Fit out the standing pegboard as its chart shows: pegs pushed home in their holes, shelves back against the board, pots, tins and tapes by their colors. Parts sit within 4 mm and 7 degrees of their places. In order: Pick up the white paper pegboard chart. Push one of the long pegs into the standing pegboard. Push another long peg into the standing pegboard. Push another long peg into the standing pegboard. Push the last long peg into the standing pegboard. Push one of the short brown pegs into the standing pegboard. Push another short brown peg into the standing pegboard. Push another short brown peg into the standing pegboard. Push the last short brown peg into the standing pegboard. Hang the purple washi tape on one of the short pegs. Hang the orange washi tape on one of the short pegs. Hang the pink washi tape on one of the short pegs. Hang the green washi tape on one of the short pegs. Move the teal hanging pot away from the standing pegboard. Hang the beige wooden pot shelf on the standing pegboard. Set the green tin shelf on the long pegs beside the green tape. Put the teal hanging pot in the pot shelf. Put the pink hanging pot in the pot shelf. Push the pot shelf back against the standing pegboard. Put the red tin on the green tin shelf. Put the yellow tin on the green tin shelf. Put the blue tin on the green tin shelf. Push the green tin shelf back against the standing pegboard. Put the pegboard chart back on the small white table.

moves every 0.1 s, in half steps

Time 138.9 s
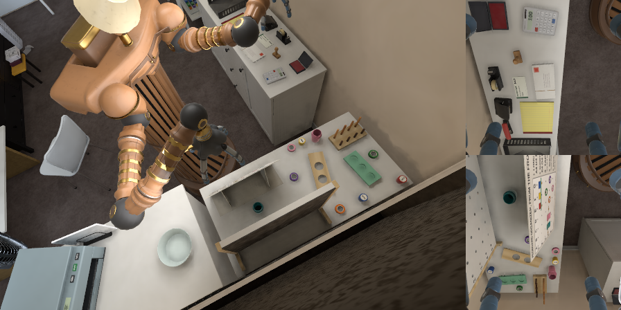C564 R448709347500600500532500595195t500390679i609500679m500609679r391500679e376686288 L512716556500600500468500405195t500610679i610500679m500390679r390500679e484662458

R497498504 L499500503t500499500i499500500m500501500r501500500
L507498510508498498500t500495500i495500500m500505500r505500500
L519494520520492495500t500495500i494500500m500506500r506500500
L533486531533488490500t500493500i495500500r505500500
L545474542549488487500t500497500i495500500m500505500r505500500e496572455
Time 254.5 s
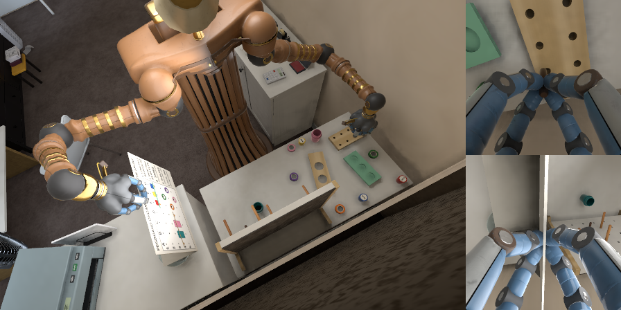C564 R382696302519598510593485467003t500490678i512500678m501512679r489500678e299670360 L624818418500600500417500556008t500514679i513500679m500486679r486501679e584759514

L431498442497502497500e501518470
L419506435495504491500e495528470
L412508434493506486500e489532474
L411506438490508483500e485534479
L411506438487510480500e483532478
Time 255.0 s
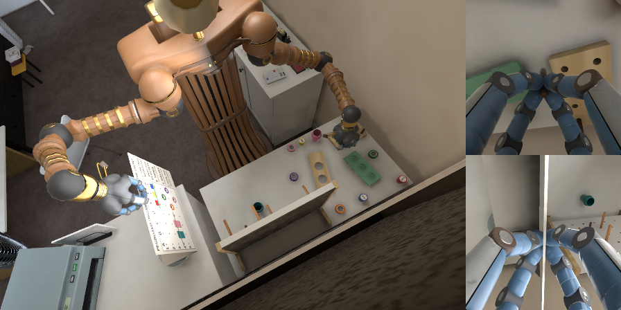C564 R382696302519598510593485467003t500490678i512500678m501512679r489500678e299670360 L602819400512599493421514559008t500514679i513500679m500486679r486501679e582766507

L411506438485510479500e485532474
L410504440487510480500e488530467
L409504442487510478500e491528459
L407502441486510477500e493526454
L408500444486510477500
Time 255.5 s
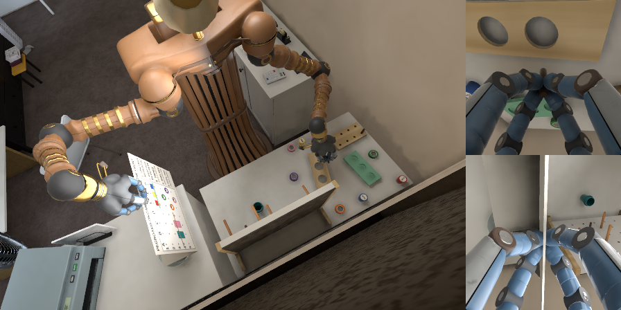C564 R382696302519598510593485467003t500490678i512500678m501512679r489500678e299670360 L577820382532592479432538563008t500514679i513500679m500486679r486501679e579774498

L408498445487512478500
L408498445487512478500
L408498444487512478500
L408496445487512478500e491520415
L408494445487512478500
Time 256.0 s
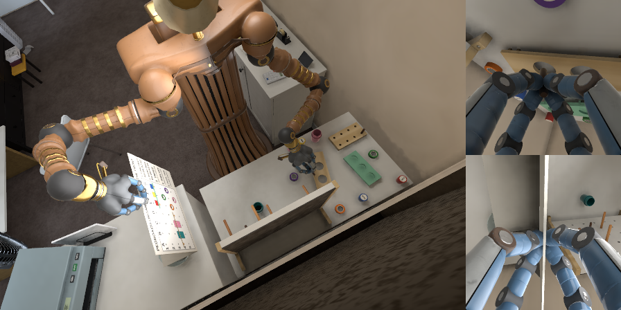C564 R382696302519598510593485467003t500490678i512500678m501512679r489500678e299669360 L552819366547581465450558564008t500514679i513500679m500486679r486501679e576781478

L408492445487512478500
L407492447487514478500
L407490447487514478500
L409490448487514478500e463514401
Rt499517489m491481488r520505487 L409490448487514478500e460510402
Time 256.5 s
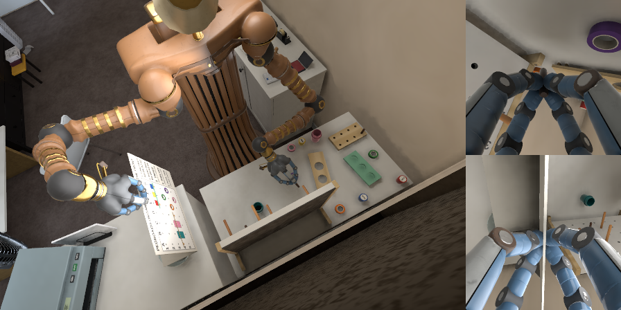C564 R382696302519598510593485467003t500490678i512500678m501512679r489500678e299669360 L527816350558565450471573562008t500514679i513500679m500486679r486501679e568787452

L410488446487514478500e448514410
L410488446487514478500e421536440
L409488448489514478500e399554472
L409486448489516478500e388558489
L409484448487516478500e385554501
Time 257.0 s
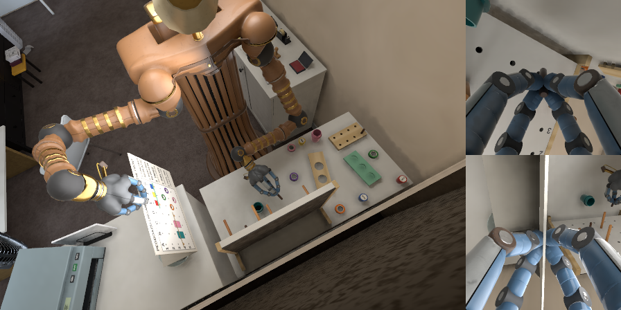C564 R382696302519598510593485467003t500490678i512500678m500512678r489500678e299669360 L502812334562547438495582557008t500514679i513500679m500486679r486501679e544798438

L411484447487516478500e385548507
L419486450489516478500e397536510
L428488454490516481500e411526507
L432488455490516483500e438510488
L436488457490514481500
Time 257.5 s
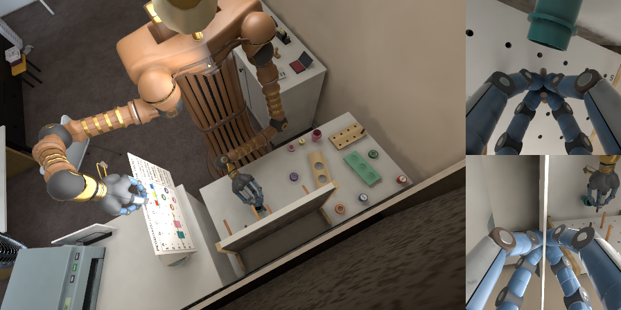C564 R382696302519598510593485467003t500490678i512500678m500512678r489500678e299669360 L480808320561531427517585550008t500514679i513500679m500486679r486501679e517807437

L437486453490514481500
L429484446490516481500
L423482439491518479500e483464415
L420482435492520477500e479458414
L425482431492520477500e475458419
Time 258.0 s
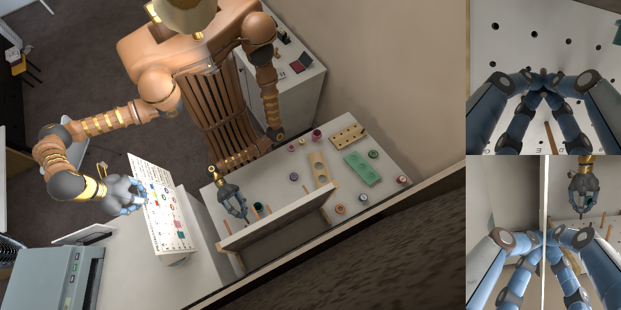C564 R382696302519598510593485467003t500490678i512500678m500512678r489500678e299669360 L461805306556515419538583541008t500514679i513500679m500486679r486501679e511799417

L432484427494520478500e474458427
L445484424495520476500e479460435
L469488438495518481500e493468454
L493494458496514488500
L505496478499508493500
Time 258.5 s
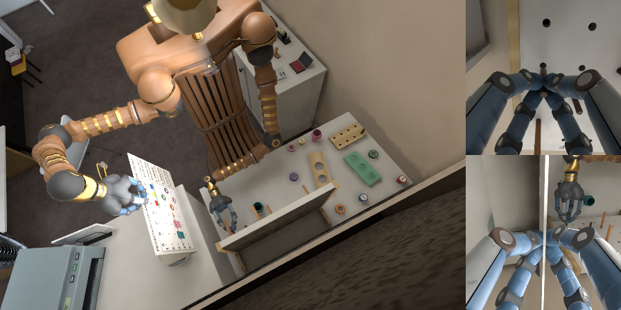C564 R382696302519598510593485467003t500490678i512500678m500512678r489500678e299669360 L448801288545500411558576529008t500514679i513500679m500486679r486501679e506790403

hold
hold
hold
hold
hold
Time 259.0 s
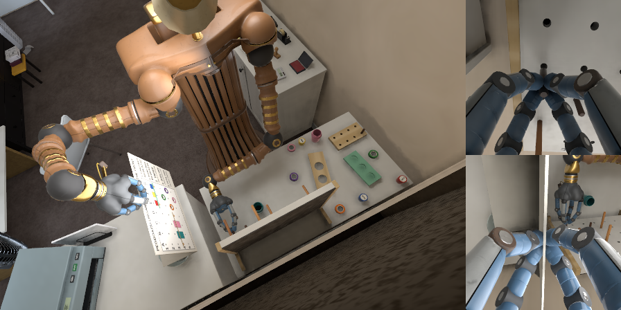C564 R382696302519598510593485467003t500490678i512500678m500512678r489500678e299669360 L448801287544499410560575528008t500514679i513500679m500486679r486501679e507789403

hold
L505496504
hold
hold
hold
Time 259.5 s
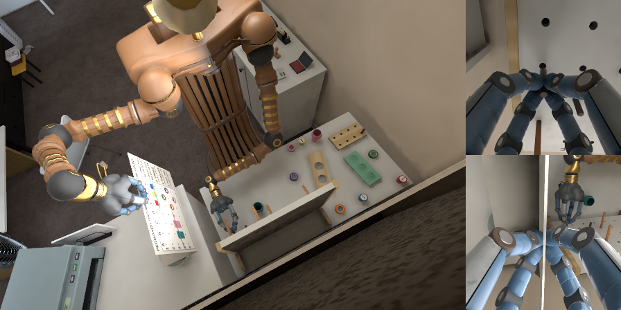C564 R382696302519598510593485467003t500490678i512500678m500512678r489500678e299669360 L449801287544499410560575528008t500514679i513500679m500486679r486501679e508790403

L500500500
L502502496
L503502493498498499500
L505500493
L505498493
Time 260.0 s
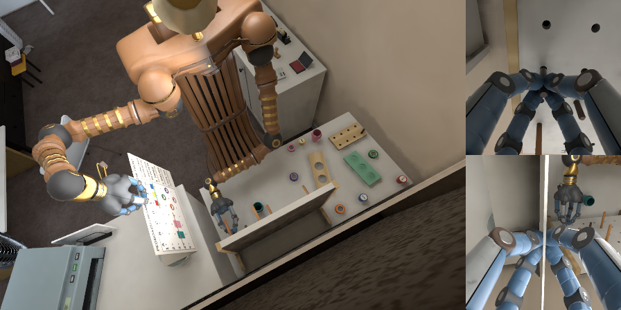C564 R382696302519598510593485467003t500490678i512500678m500512678r489500678e299669360 L449802285545498411560575528008t500514679i513500679m500486679r486501679e506789402

L507498494
L507498494
L507498492
L506498491
L505498493
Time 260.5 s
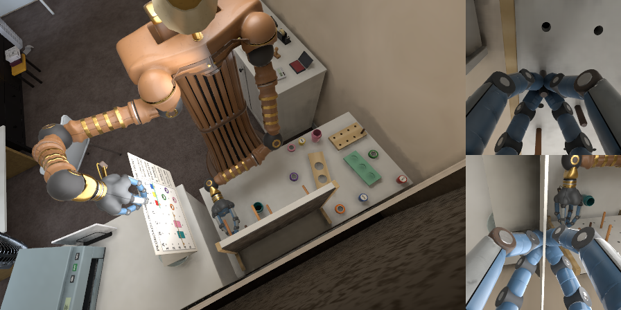C564 R382696302519598510593485467003t500490678i512500678m500512678r489500678e299669360 L451802282545498411560575529008t500514679i513500679m500486679r486501679e507788401

L505498493
L506496491
L505496493
L507498494
Rt499516490 L507498492
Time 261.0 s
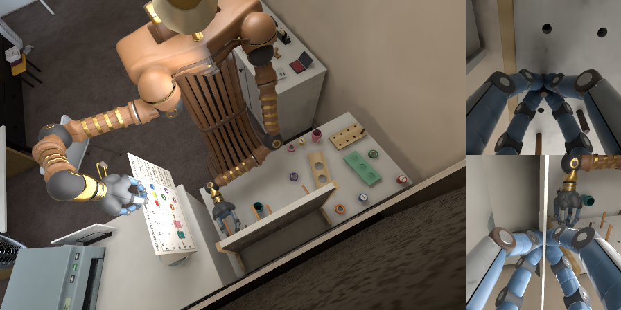C564 R382696302519598510593485467003t500490678i512500678m500512678r489500678e299669360 L452802280545499411560575529008t500514679i513500679m500487679r486501679e507787400

L507496494
L503496497
hold
hold
Lt499497498i495500497m501505497r506499497
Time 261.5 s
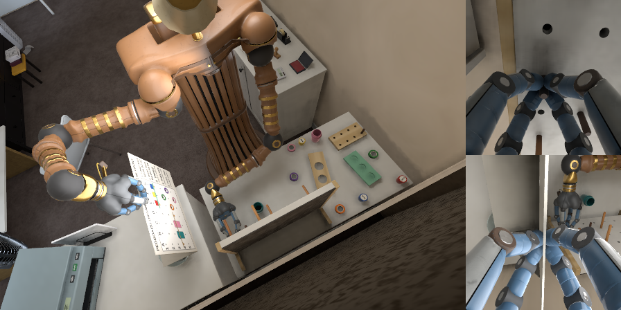C564 R382696302519598510593485467003t500490678i512500678m500512678r489500678e299669360 L452802279545499411560575529007t500514679i513500679m500487679r486500679e507787399

Lt500499500i498500499m501503499r503499499
Lt500501500i501500500m500499500r499500500
Li501500500
Lt500502500i501500500m500498500r498500500
Lt500502500i502500500m500498500r498500500
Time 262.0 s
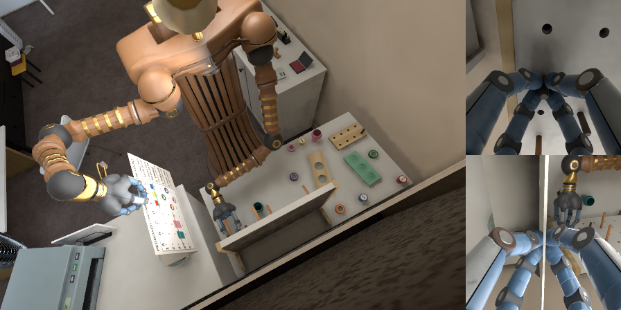C564 R382696302519598510593485467003t500490678i512500678m500512678r489500678e299669360 L452802279545499411560575529011t500516679i515500679m500485679r484500679e507787399

L501498503t500503500i503500500m500496500r496500500
Lt500507500i509500500m500492500r492500500
Lr493500500
hold
Lm500497500
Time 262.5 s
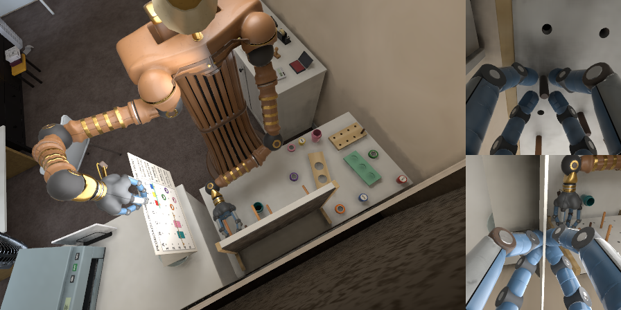C564 R382696302519598510593485467003t500490678i512500678m500512678r489500678e299669360 L452802279545499411560575529027t500523679i524500679m500477679r476500679e507787399

hold
hold
L497498514
L487498532
L479498547502500501500
L477498556e493510512
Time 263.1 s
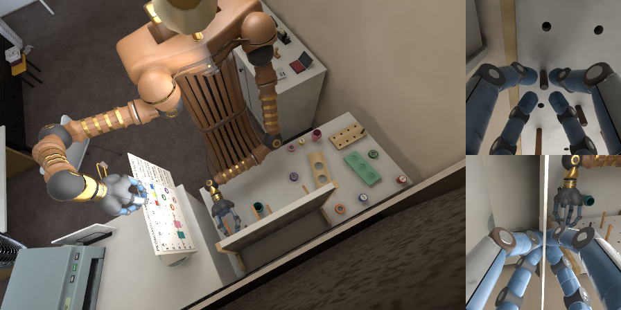C564 R382696302519598510593485467003t500490678i512500678m500512678r489500678e299669360 L450802284544499410559575529027t500523679i524500679m500476679r476500679e507789402

L490504567509496506500e502516522
L512508576519492512500
L541514581524492516500
L564516578524492516500
L577516570524490514500e539534570
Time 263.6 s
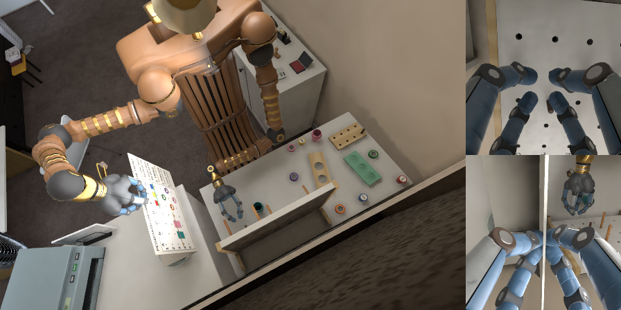C564 R382696302519598510593485467003t500490678i512500678m500512678r489500678e299669360 L456805304547519414550575544028t500523679i524500679m500476679r476500679e513798417

L581514561523490513500e536528566
L581512555519492512500e534524566
L579512551517492511500e542514551
L580510547517492511500e543508543
L579510545517492511500e538506545
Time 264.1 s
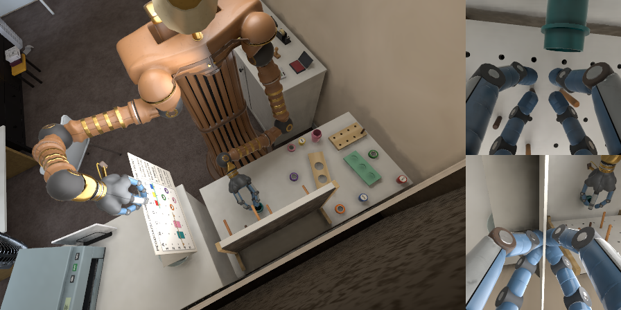C564 R382696302519598510593485467003t500490678i512500678m500512678r489500678e299669360 L477810319548540422539570560028t500523679i524500679m500476679r476500679e525804434

L577508544517492511500e535504547
L580506543517492511500e538500544
L583506545517492511500e544498540
L587506546517492511500
L593506546517492511500
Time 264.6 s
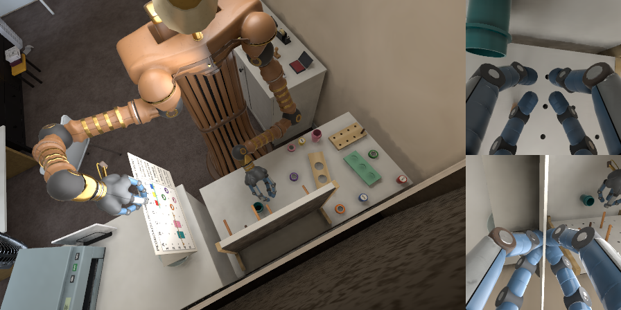C564 R382696302519598510593485467003t500490678i512500678m500512678r489500678e299669360 L498812331547556432528564572028t500523679i524500679m500476679r476500679e538803447

L596506550517494511500
L599504553519494512500
L600502551519492512500t500501500
L600502551518492514500
L597504552516494513500
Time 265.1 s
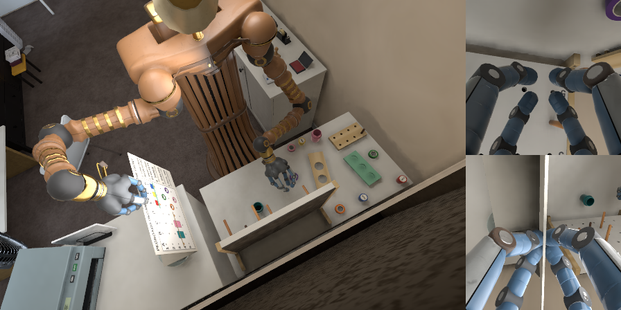C564 R382696302519598510593485467003t500490678i512500678m500512678r489500678e299669360 L524814344542571444517555582028t500524679i524500679m500476679r476500679e554798462

L597502552516494513500
L597500554517494511500
L597500554517494511500
L597500554514494512500
L596500556514494512500
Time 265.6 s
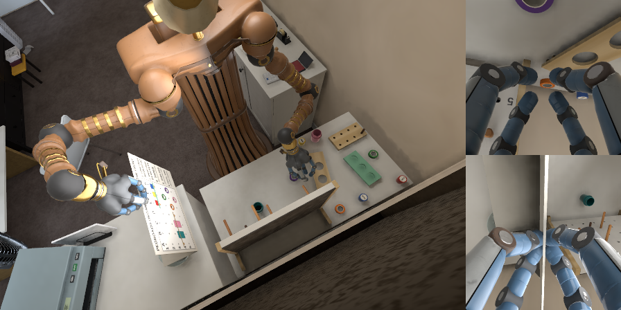C564 R382696302519598510593485467003t500490678i512500678m500512678r489500678e299670360 L550815359536582456508544589028t500524679i524500679m500476679r476500679e565791480

L596498556514494512500
L594498555514494512500
L592498556514494512500
L593498559513494512500
L592498561513494512500
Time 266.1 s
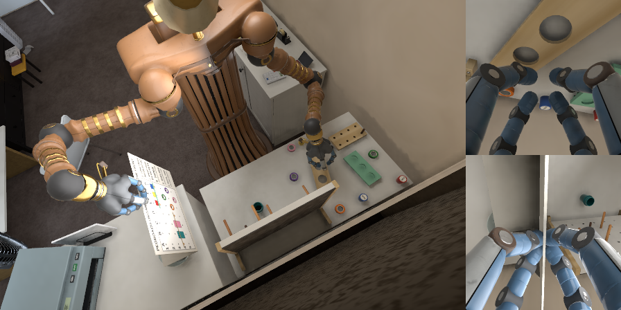C564 R382696302519598510593485467003t500490678i512500678m500512678r489500678e299670360 L575815374528591469499533595028t500524679i524500679m500476679r476500679e570785494

L590498560513496512500
L590498560513496512500
L589498562511494511500e523466533
L587498563511494511500e521464532
L587496568511496511500
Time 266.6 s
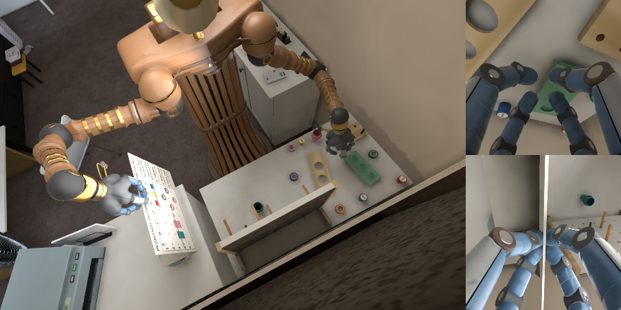C564 R382696302519598510593485467003t500490678i512500678m500512678r489500678e299670360 L599815391519596480491521597028t500524679i524500679m500476679r476500679e575776504

L585498567513496512500
L584500569513494512500
L584498571511494511500
L581498572511494511500
L578500573511494511500e523462518
